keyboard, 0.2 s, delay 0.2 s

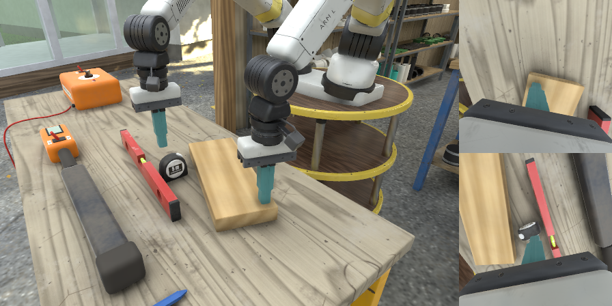R -180 344 686, -1 100 0, -90 0 -44, 0. L 70 403 526, 0 100 0, -96 0 -27, 0. Camera 453, -1 49 87, 100 2 0

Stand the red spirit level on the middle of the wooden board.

R> a22 f2 w5 q1 l1 z40
